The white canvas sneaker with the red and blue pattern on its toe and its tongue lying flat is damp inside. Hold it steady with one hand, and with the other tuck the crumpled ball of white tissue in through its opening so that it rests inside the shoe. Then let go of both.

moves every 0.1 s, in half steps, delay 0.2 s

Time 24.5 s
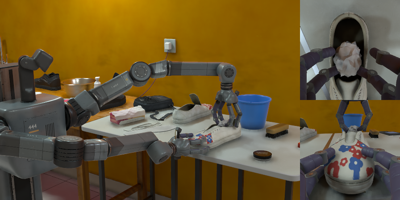C513 R555664719569506572572499431053t522461675i522533675m478560676r478436676e426632607 L595652754501600502563501422068t522548676i522460673m478469674r478524672e487586747

Li500466502m500441494
Li500465502m500440494
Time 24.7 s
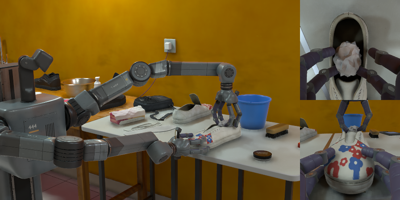C513 R555664719569506572572499431053t522461675i522533675m478560676r478436676e426632607 L595652754501600502563501422067t522546676i522459674m478468675r478522672e487586747

hold
Li500464501
hold
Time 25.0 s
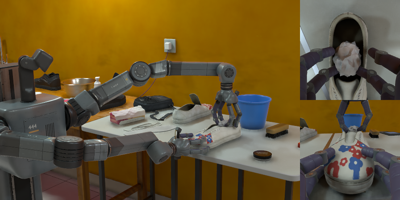C513 R555664719569506572572498431053t522461675i522533675m478560676r478436676e426632607 L595652754501600503563501422068t522546676i522459675m478467675r478522672e487586747

Li500464500
Li500463500
hold
Li500462499
hold
Li500461499
hold
Li500460499
hold
Li500459498
hold
hold
Li500458498
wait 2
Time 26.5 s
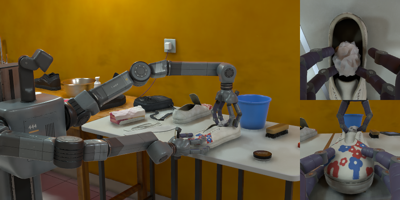C513 R555664719569506572572498431053t522461675i522532675m478560676r478435676e426633607 L595652754501600503563501422070t522546676i522457675m478466676r478520672e487586747

Li500457497
hold
hold
Li500457497
hold
hold
hold
Li500457497
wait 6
Li500456496
hold
hold
hold
hold
Li500458497
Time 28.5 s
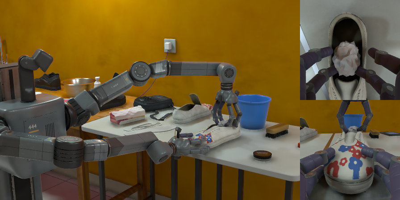C513 R555664719569506572572498431053t522461675i522532675m478560676r478435676e426633607 L595652754502600503563502422072t522546676i522455675m478466676r478520672e487586747

Li500459497
hold
hold
hold
Li500460498
hold
hold
hold
Li500461498
hold
hold
hold
Li500462498
hold
hold
hold
Li500463499
hold
hold
Li500464499
hold
hold
hold
hold
Li500465500
hold
hold
hold
Li500466500
hold
hold
hold
hold
hold
hold
Li500467500
hold
hold
hold
hold
hold
Li500468501
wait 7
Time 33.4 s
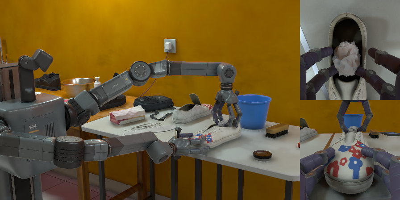C513 R555663719569506572572498431053t522461675i522532675m478560676r478435676e426633607 L595652754502600503563501422072t522546676i522455675m478466676r478520672e487586747

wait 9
Li500468500
hold
hold
hold
hold
hold
hold
hold
hold
Lt500494500i500493503m500480502r500528507
Lt500488500i500508502m500494501r500514505
Lt500488500i500511501m500497500r500510504
Lt500487500i500512500m500497500r500507502
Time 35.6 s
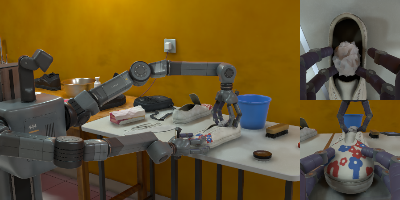C513 R555664719569506572572499431053t522461675i522533675m478560676r478435676e426633607 L595652754501600503563501422064t522541676i522457676m478467676r478523674e487586747

R500500497502500501500 Lt500488499i500513499m500502499
Lt500494500i500512500
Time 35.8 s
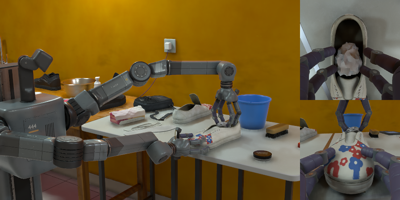C513 R554664719569507572572500431052t522461675i522532675m478560676r478436676e426632607 L594650754501600501562501422049t522533676i522465676m478462676r478531676e488587746

Lt500495500i500505500
Li500505500
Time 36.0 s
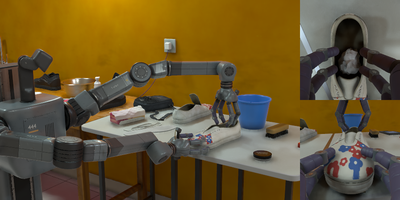C513 R554664719569506572572500431051t522461675i522532675m478560676r478435676e426633606 L594651754500600500562500422036t522526676i522471676m478464676r478530676e488588746

Lt500496499i500503498m500505499r500493498
Lt500499500i500502500m500501500r500498500
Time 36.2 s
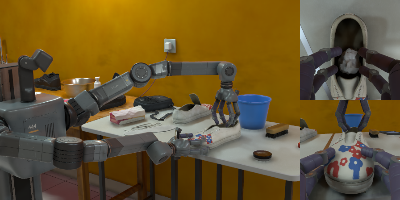C513 R554664719569506572572500431051t522461675i522532675m478560676r478435676e426633606 L594651754500600500562500422032t522525676i522474676m478464676r478530676e488588746

Li500501500m500508500r500495500
Lt500499500m500500501r500499500
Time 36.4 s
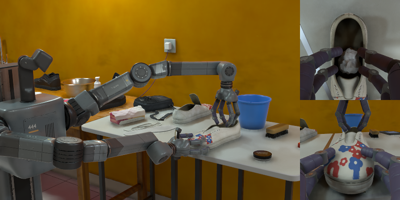C513 R554664719569506572572500431051t522461675i522532675m478560676r478435676e426633606 L594651754500600500562500422028t522523676i522476675m478466675r478526675e488588746

Lt500496498i500506498m500505499r500494498
Lt501500500i500501500m500503500r500498500
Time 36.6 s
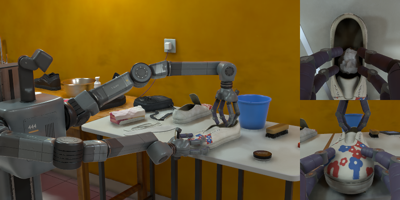C513 R554664719569506572572500431051t522461675i522532675m478560676r478435676e426633606 L594651754500600500562500422028t522523676i522476676m478469676r478525676e488588746

Lt500501500m500505500
L500494500i500497501
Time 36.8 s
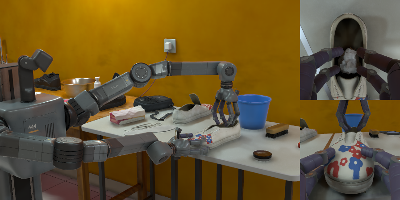C513 R554664719569506572572500431051t522461675i522532675m478560676r478435676e426633606 L594651754500600500562500422023t522521675i522479675m478470675r478523675e488588746

L498490499m500504500
L498490499m500503500
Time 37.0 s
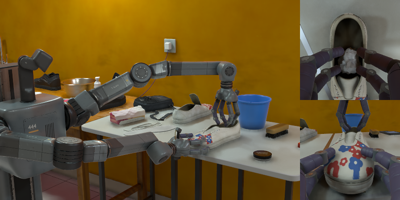C513 R554664719569506572572500431051t522461675i522532675m478560676r478435676e426633606 L594650754500600500562500422026t522523675i522478676m478472676r478524676e488588746

L500492500t500507500i500493500m500496500r500507500
Lt500516500i500485500m500487500r500515500
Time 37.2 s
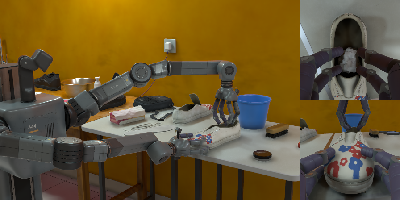C513 R554664719569506572572500431051t522461675i522532675m478560676r478435676e426633606 L594649754500600500562500422028t522523675i522477676m478474676r478524676e488588746

Lt500521500i500479500m500480500r500521500
hold
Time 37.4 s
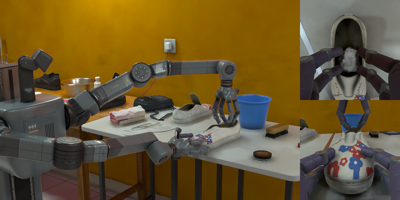C513 R554664719569506572572500431051t522461675i522532675m478560676r478435676e426633606 L594649754500600500562500422039t522530676i522471676m478470676r478529676e488588746

hold
hold
